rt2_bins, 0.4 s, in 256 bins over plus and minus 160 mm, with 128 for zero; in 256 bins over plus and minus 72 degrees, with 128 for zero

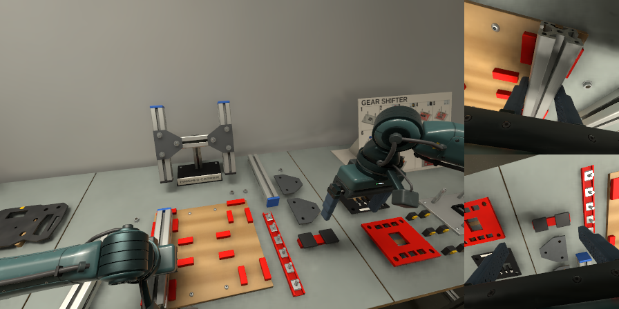R 352 -333 1014, 1 1 -100, 0 100 1, 110. L 365 112 892, 35 0 -94, 0 100 0, 40. Base. Camera 116 -16 1381, 79 -15 -59, -18 -98 0

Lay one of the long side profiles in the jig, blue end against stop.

0 128 128 128 128 128 128 0 129 128 126 128 129 128 121 128 128 128
